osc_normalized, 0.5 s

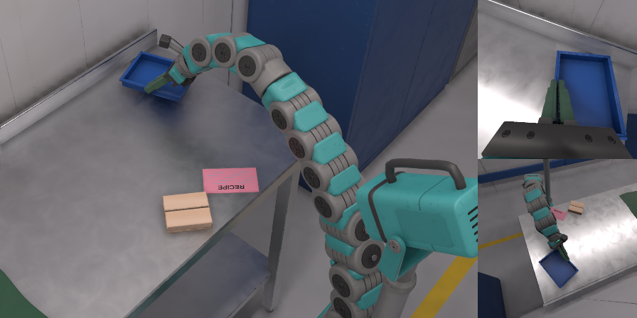R 757 -16 847, 65 23 -73, 33 -94 0, 3. Camera -257 958 2077, 41 -55 -73, -77 -64 5

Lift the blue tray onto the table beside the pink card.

[-0.570, -0.039, 0.003, -0.005, -0.001, -0.123, 1.00]
